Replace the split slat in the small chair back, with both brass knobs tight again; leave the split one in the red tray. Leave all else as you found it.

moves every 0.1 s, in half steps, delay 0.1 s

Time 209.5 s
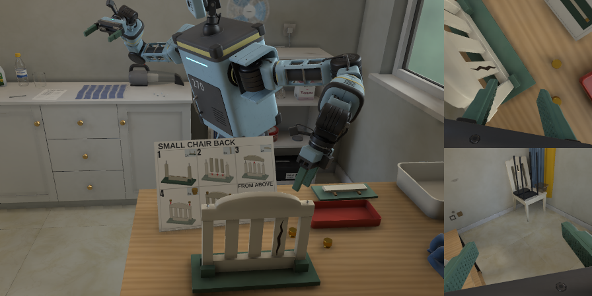C526 R376568642461528413408491538110e396605747 L559640481469595496557522579053e604575554

L395454438526434523500
L394476432525440521500
L401500435522450517500
L422524446515462513500
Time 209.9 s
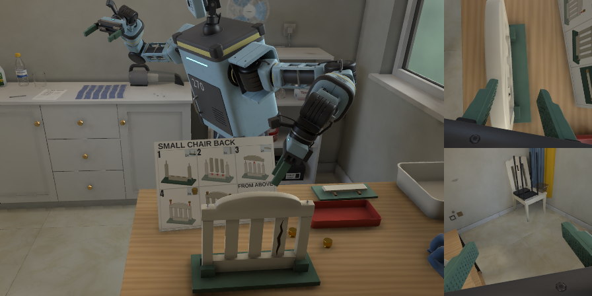C526 R376568642461528413408491538110e396605747 L537629468456590496510509599053e595578540

L449546465510474510500
L480560484
L497560497
L502544500
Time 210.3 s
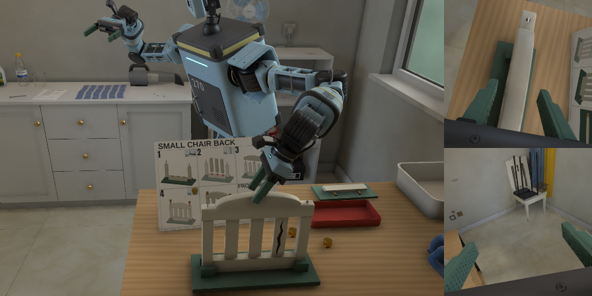C526 R376568642461528413408491538110e396605747 L525638460450587495489499599053e587583532

L500530500
L500518500
L500508500500500500460
hold
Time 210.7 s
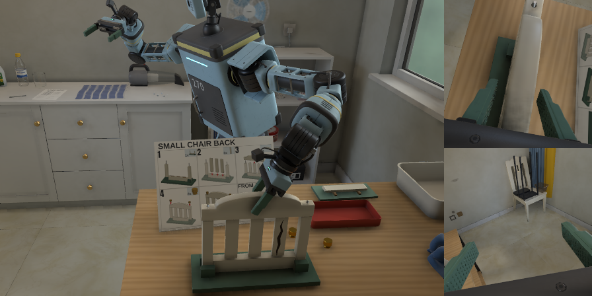C526 R376568642461528413408491538110e396605747 L526645460450586495490500599053e587584531

hold
hold
hold
hold
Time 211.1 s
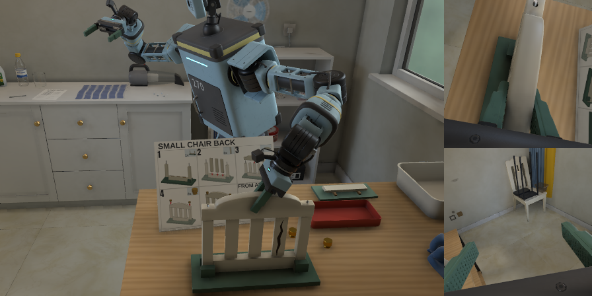C526 R376568642461528413408491538110e396605747 L526645460450586494489500599026e587584531

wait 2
L500478502
L500456502
L500442502
L498440502
